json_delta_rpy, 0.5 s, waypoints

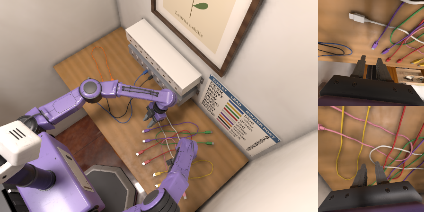R 553 -204 62, 11 0 -99, -7 100 0, 26. L 509 41 96, -50 8 -86, -16 -99 0, 33. Base. Camera 290 -302 1220, 26 31 -91, 78 -63 1

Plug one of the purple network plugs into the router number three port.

{"right": {"position": {"x": -0.1, "y": 0.1, "z": 0.0}}, "left": {"position": {"x": -3.0, "y": -13.0, "z": -28.5}, "rotation": {"roll": -0.2, "pitch": -0.4, "yaw": -11.8}}, "base": {"forward": 0.1, "left": 0.0, "turn_left": 0.0}}
